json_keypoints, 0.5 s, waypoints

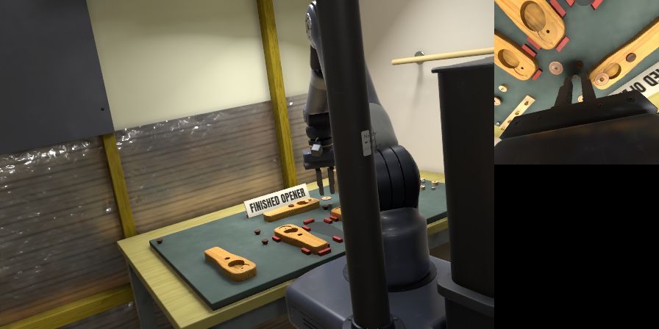R 495 -205 69, 0 1 -100, 49 87 1, 19. Base. Camera -515 540 437, 88 -44 -20, -47 -87 -15
{"arm": {"points": [494.8, -205.2, 189.4, 485.4, -221.5, 69.2, 504.5, -187.5, 69.5]}, "base": [0.0, 0.0, 0.000]}

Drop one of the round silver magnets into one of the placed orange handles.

{"arm": {"points": [501.4, -215.6, 180.2, 491.9, -232.5, 60.1, 511.3, -198.5, 60.2]}, "base": [0.4, -0.8, 0.000]}
